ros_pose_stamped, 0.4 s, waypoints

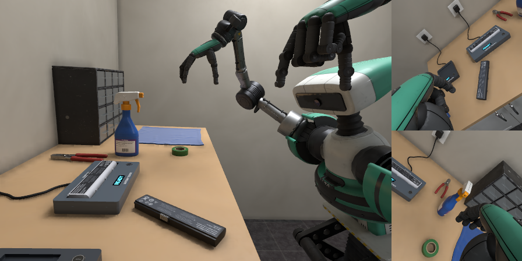R 560 -161 274, 0 0 -100, 100 0 0, 91, tips 15 -6 124, 21 99 125, 4 101 125, -12 101 122, -28 100 104. L 409 265 282, 0 0 -100, -100 0 0, 63, tips 15 7 124, 16 -99 125, 6 -44 75, -10 -41 66, -21 -39 59. Camera 611 629 278, -5 -97 -22, -100 5 5
right_pose: {position: {x: 0.5604, y: -0.1611, z: 0.2736}, orientation: {x: -0.707, y: -0.708, z: 0.001, w: 0.000}}
right_gripper: {position: 0.0911}
right_thumb: {thumb_x: 0.0151, thumb_y: -0.0063, thumb_z: 0.1242}
right_index: {index_x: 0.0210, index_y: 0.0991, index_z: 0.1255}
right_middle: {middle_x: 0.0040, middle_y: 0.1005, middle_z: 0.1253}
right_ring: {ring_x: -0.0125, ring_y: 0.1006, ring_z: 0.1217}
right_little: {little_x: -0.0281, little_y: 0.1000, little_z: 0.1045}
left_pose: {position: {x: 0.4094, y: 0.2648, z: 0.2824}, orientation: {x: -0.707, y: 0.707, z: -0.001, w: 0.001}}
left_gripper: {position: 0.0631}
left_thumb: {thumb_x: 0.0152, thumb_y: 0.0065, thumb_z: 0.1241}
left_index: {index_x: 0.0156, index_y: -0.0992, index_z: 0.1249}
left_middle: {middle_x: 0.0062, middle_y: -0.0440, middle_z: 0.0747}
left_ring: {ring_x: -0.0102, ring_y: -0.0405, ring_z: 0.0665}
left_little: {little_x: -0.0211, little_y: -0.0387, little_z: 0.0595}

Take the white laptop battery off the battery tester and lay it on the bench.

right_pose: {position: {x: 0.6082, y: -0.1119, z: 0.2375}, orientation: {x: -0.707, y: -0.707, z: 0.000, w: 0.000}}
right_gripper: {position: 0.0704}
right_thumb: {thumb_x: 0.0151, thumb_y: 0.0085, thumb_z: 0.1254}
right_index: {index_x: 0.0210, index_y: 0.0894, index_z: 0.1256}
right_middle: {middle_x: 0.0040, middle_y: 0.0919, middle_z: 0.1253}
right_ring: {ring_x: -0.0125, ring_y: 0.0920, ring_z: 0.1217}
right_little: {little_x: -0.0272, little_y: 0.0936, little_z: 0.1078}
left_pose: {position: {x: 0.4843, y: 0.2530, z: 0.2519}, orientation: {x: -0.707, y: 0.707, z: 0.000, w: 0.000}}
left_gripper: {position: 0.0468}
left_thumb: {thumb_x: 0.0154, thumb_y: -0.0078, thumb_z: 0.1253}
left_index: {index_x: 0.0157, index_y: -0.0851, index_z: 0.1262}
left_middle: {middle_x: 0.0064, middle_y: -0.0437, middle_z: 0.0732}
left_ring: {ring_x: -0.0102, ring_y: -0.0407, ring_z: 0.0660}
left_little: {little_x: -0.0207, little_y: -0.0386, little_z: 0.0594}
